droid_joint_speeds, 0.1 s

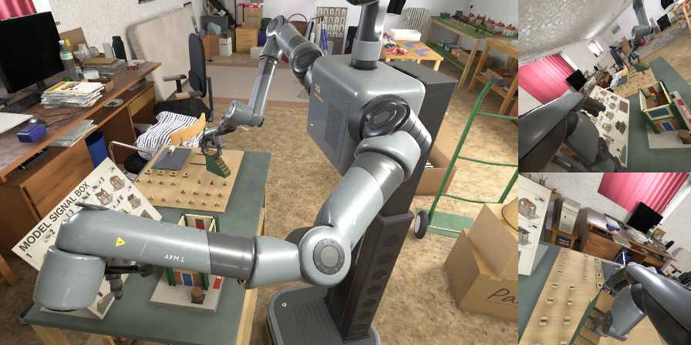R joints 51 107 -105 139 8 -57 138, 406 -382 194, 11 9 -99, 67 -74 1, 41, tips 17 17 124, 26 75 125, 6 75 124, -13 42 57. L joints 48 42 -15 67 97 -89 -64, 656 223 324, 3 -27 -96, -13 95 -27, 96, tips 17 13 122, 29 -106 123, 6 -107 125, -18 -107 121. Torso joints 779. Base. Camera 475 682 829, -20 -80 -57, -97 23 1

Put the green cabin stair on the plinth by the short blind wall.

[0.51, -0.71, -0.41, -0.02, -0.03, -0.45, 0.01, 0.72, 0.000, 0.000, 0.000, 0.000, 0.000, 0.000, 0.000, 0.000, 0.000, 0.000, 0.000, 0.000, 0.00, 0.00, 0.00, -0.02, 0.00, 0.00, -0.02, 0.00, 0.000, 0.000, 0.000, 0.000, 0.000, 0.000, 0.000, 0.000, 0.000, 0.000, 0.000, 0.000, 0.004, 0.000, 0.000, 0.00]
